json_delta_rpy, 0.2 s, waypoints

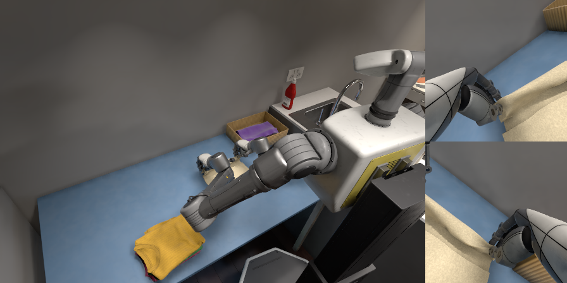R 603 85 61, 14 2 -99, 97 18 14, 1, tips 18 46 132, 25 63 135, 6 64 135, -11 58 132. L 570 300 60, 14 2 -99, -97 -18 -14, 1, tips 19 -49 131, 25 -65 135, 7 -66 135, -11 -60 131. Base. Camera -293 676 1081, 68 -32 -66, -38 -92 5

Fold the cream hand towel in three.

{"right": {"position": {"x": -17.6, "y": -2.6, "z": 4.1}, "rotation": {"roll": 0.5, "pitch": -0.9, "yaw": 0.0}, "grip": 0.00, "thumb": {"thumb_x": 1.1, "thumb_y": 18.2, "thumb_z": -8.4}, "index": {"index_x": -1.7, "index_y": -14.3, "index_z": -6.0}, "middle": {"middle_x": -0.3, "middle_y": -7.4, "middle_z": -3.3}, "ring": {"ring_x": 0.0, "ring_y": -0.1, "ring_z": 0.0}}, "left": {"position": {"x": -17.3, "y": -4.1, "z": 3.9}, "rotation": {"roll": 0.4, "pitch": -0.8, "yaw": -0.1}, "grip": 0.00, "thumb": {"thumb_x": 1.0, "thumb_y": -14.9, "thumb_z": -7.0}, "index": {"index_x": -2.1, "index_y": 14.1, "index_z": -5.2}, "middle": {"middle_x": -0.1, "middle_y": 9.1, "middle_z": -3.1}, "ring": {"ring_x": 0.0, "ring_y": 0.3, "ring_z": 0.0}}}
